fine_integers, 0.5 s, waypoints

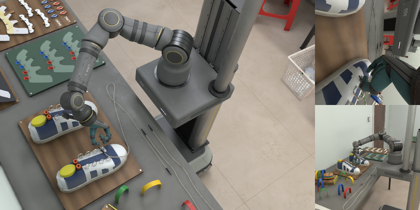R 451 111 888, 29 64 -71, -93 0 -37, 5, tips 14 27 90, 15 52 92, 5 36 62. Base. Camera 720 670 2103, -37 -41 -83, -82 56 9
45143,11098,88788,-17929,15659,2885,474,1433,2707,9044,1497,5241,9212,535,3641,6201,0,0,0

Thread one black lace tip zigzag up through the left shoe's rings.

46065,11842,87564,-20148,14231,3235,412,1437,2811,9044,1495,5088,9208,534,3648,6219,5,-6,0
